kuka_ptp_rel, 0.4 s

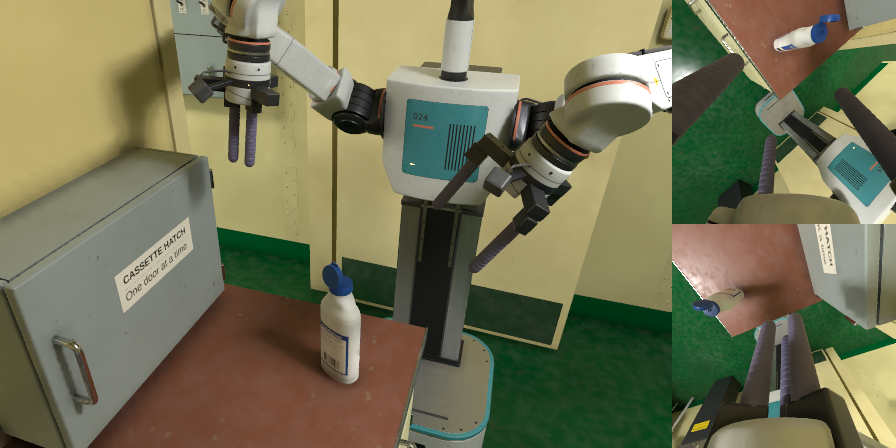R joints 142 36 57 79 79 122 146, 634 -266 388, 8 -9 -99, 42 -90 12, 19. L joints 131 32 57 73 -1 -95 40, 673 114 335, -4 -50 -87, -30 -82 48, 116. Torso joints 733. Camera 1326 123 707, -82 -27 -50, -32 95 1

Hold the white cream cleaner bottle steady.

R: PTP_REL {A1 -5.03, A2 -4.10, A3 3.76, A4 2.47, A5 0.32, A6 -7.23, A7 -0.85}
R: GRIP(9.6)
L: PTP_REL {A1 -13.04, A2 0.84, A3 6.94, A4 -2.99, A5 3.00, A6 6.55, A7 -17.51}
